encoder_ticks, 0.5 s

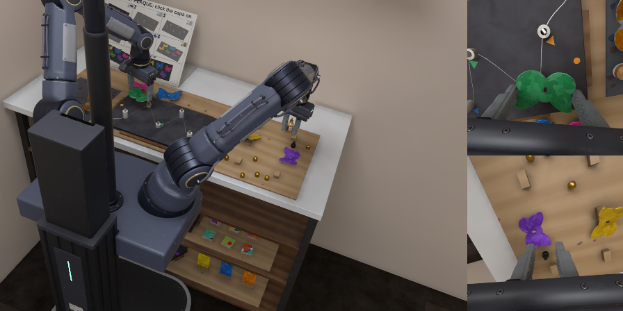R joints 39 28 28 86 -35 68 12, 474 -398 980, 0 0 -100, 22 98 0, 29. L joints -4 32 7 101 -30 53 13, 465 166 938, 1 1 -100, 28 96 1, 80. Torso joints 523. Base. Camera -795 -530 1905, 74 18 -65, 34 -93 13
2486,2362,2367,3030,1652,2818,2184,29,2001,2417,2124,3202,1701,2655,2200,80,523,0,0,2048

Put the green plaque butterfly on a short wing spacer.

2486,2362,2368,3029,1652,2819,2184,29,1857,2440,2161,3298,1676,2611,2387,78,523,0,0,2048
